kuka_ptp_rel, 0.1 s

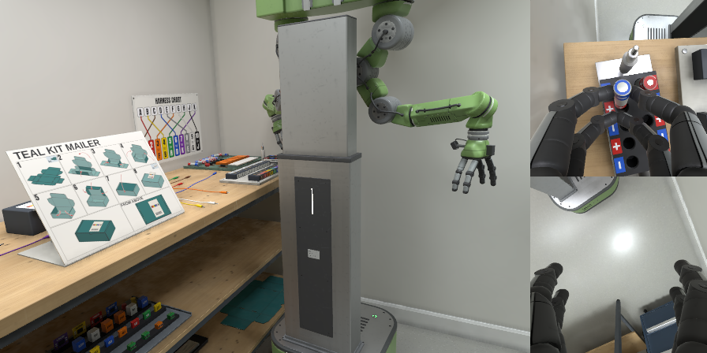R joints 98 -45 66 77 138 122 67, 40 -479 37, 0 0 -100, 89 -46 0, 126, tips 18 -74 147, 18 74 147, -18 74 147, -18 -74 147. L joints 44 -13 74 32 73 -145 16, 378 403 77, -5 -39 -92, -100 1 5, 13, tips 18 18 146, 18 -11 145, -18 -7 146, -18 4 146. Torso joints 816. Base. Camera -1335 -569 370, 82 54 -22, 54 -84 -5

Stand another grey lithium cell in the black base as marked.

R: PTP_REL {A1 -0.06, A2 -0.12, A3 0.02, A4 0.13, A5 -0.02, A6 0.00, A7 0.05}
L: PTP_REL {A1 0.00, A2 0.59, A3 -1.29, A4 0.23, A5 -0.70, A6 0.86, A7 -0.78}
L: GRIP(0.0)
